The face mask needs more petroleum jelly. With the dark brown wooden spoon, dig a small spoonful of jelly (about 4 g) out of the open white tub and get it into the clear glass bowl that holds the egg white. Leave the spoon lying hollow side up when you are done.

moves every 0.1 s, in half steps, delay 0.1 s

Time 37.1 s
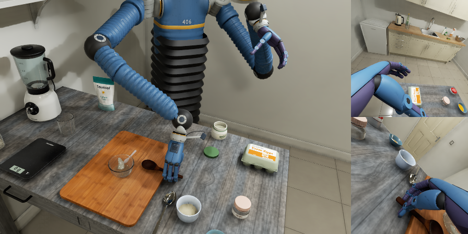C534 R510700442500600500469500405020t515523644i524558640m506558639r490567638e420596525 L600593508474560425404473512116t515527639i523389642m506389642r489388637e638648615

Ri498492497m500492496
Ri498492496m500492495
Ri498492496m500492495
Rt500501500i499492496m499493495
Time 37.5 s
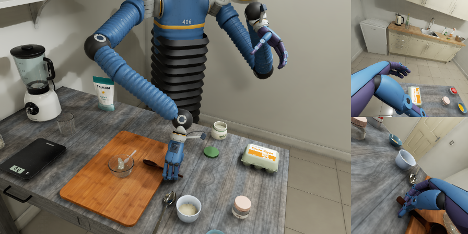C534 R510700442500600500469500405012t515522644i522549637m506549634r490567638e420596525 L600593508474560425404473512116t515527639i523389642m506389642r489388637e638648615

Rt500502500i499492496m500493495
Rt500504500i499492496m500493495
Rt500505500i498492496m500493495
Rt500507500i498493496m499493495
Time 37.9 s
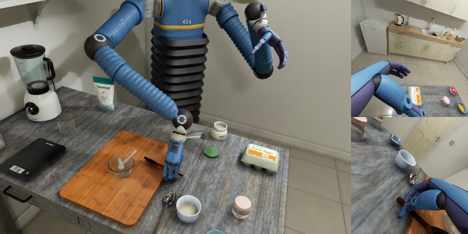C534 R510700442500600500469500405008t515521644i522544635m506544631r490567638e420596525 L600593508474560425404473512116t515527639i523389642m506389642r489388637e638648615

Rt500509500
R501492502
R501486502
R504470505497502499500
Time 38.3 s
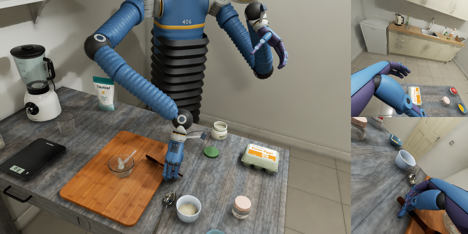C534 R510699442500600500469500405007t515522644i521544635m504544631r490567638e420596525 L600593508474560425404473512116t515527639i523389642m506389642r489388637e638648615

R509446509495504494500
R518422514489508487500
R523406515487510482500
R529402524486512480500
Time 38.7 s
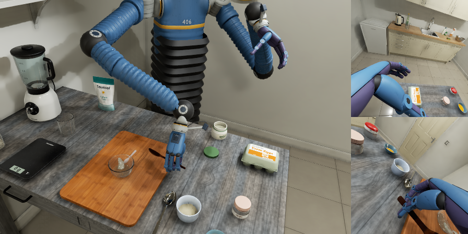C534 R513687443507600494465497406007t515522644i521544635m504544631r490567638e416592526 L600593508474560425404473512116t515527639i523389642m506389642r489388637e638648615

R536402529483512479500
R544408536481514476500
R550416543481514476500
R553424550481514476500
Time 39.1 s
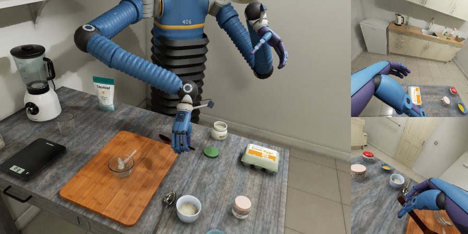C534 R523665450524595478454491412007t515522644i521544635m504544631r490567638e409587528 L600593509474560425404473512116t515527639i523389642m506389642r489388637e638648615

R558428554481514474500
R562432559481514474500e515502495
R565438564481514474500e525508492
R564444567481516474500e533514490
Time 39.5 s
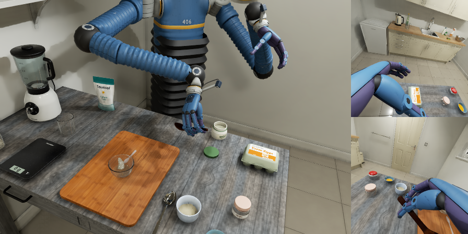C534 R535652460537586464444489418007t515522644i521544635m504544631r490567638e410587527 L599593508474560425404473512116t515527639i523389642m506389642r489388637e638648615

R562454568480516472500e539520490
R563458569480514472500
R561464570481514474500
R559470571481516474500e563502483
